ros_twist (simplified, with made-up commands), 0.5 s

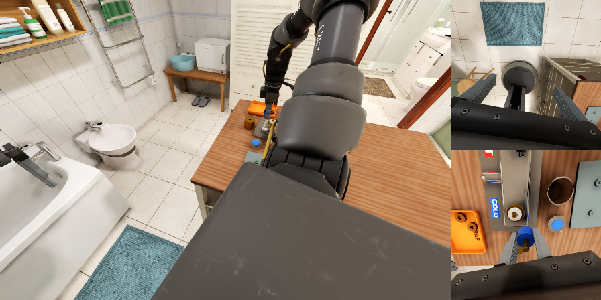R 261 -709 123, 0 0 -100, -38 92 0, 29. L 457 10 285, 0 0 -100, 0 -100 0, 110. Base. Head -59 46. Camera 92 -69 543, 36 -60 -72, -86 -52 0

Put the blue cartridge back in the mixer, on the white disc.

right_twist: {linear: {x: -0.039, y: -0.045, z: -0.033}, angular: {x: 0.00, y: 0.00, z: 0.00}}
right_gripper: {position: 0.000}
left_twist: {linear: {x: 0.000, y: 0.000, z: 0.000}, angular: {x: 0.00, y: 0.00, z: 0.00}}
left_gripper: {position: 0.110}
cmd_vel: {linear: {x: 0.000, y: 0.000}, angular: {z: 0.000}}
head: {pan: 0.00, tilt: 0.00}
